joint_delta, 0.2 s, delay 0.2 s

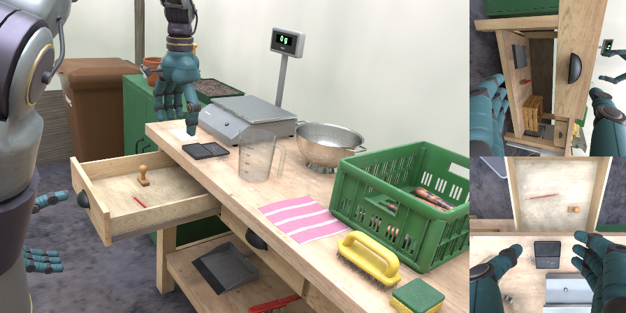R joints -16 55 -25 77 -2 50 -43, 821 -185 294, 3 -3 -100, 70 71 0, 125, tips 0 -78 232, 37 75 234, 0 75 235, -37 75 234. L joints 67 93 11 101 -100 -53 152, 524 109 -23, 70 -69 -17, 13 -12 98, 202, tips 0 120 232, 37 -117 235, 0 -117 235, -37 -117 235. Torso joints 202. Camera -371 -576 724, 90 15 -40, 20 -98 9

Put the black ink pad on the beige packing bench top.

done
